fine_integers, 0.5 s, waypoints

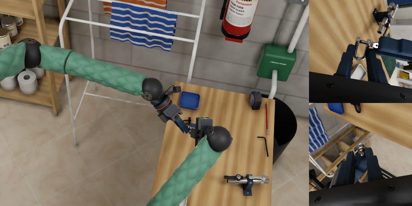R 916 -115 174, 12 70 -71, -41 -62 -67, 19. L 901 -87 151, 32 -70 -64, -13 -70 70, 23. Camera 183 -776 1619, 38 47 -80, 83 -56 6
91592,-11522,17373,-22948,5496,631,1884,90082,-8702,15067,23061,132,4436,2277

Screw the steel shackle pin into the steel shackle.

91655,-11616,17428,-22890,-7321,-4652,1884,90086,-8716,15107,23047,132,4442,0
